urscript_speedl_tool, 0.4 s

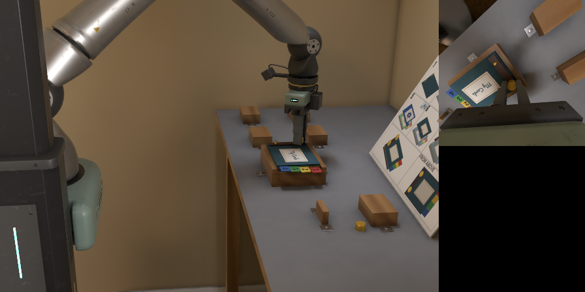R 190 469 1302, 0 100 0, 42 0 91, 18. Base. Camera 535, 0 35 94, 100 0 0

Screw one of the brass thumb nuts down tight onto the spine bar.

speedl(in_tool([0.000, 0.000, 0.001, 0.01, 0.00, 2.06]), a=5)
rq_move(226)
set_base([0.000, 0.000, 0.000])
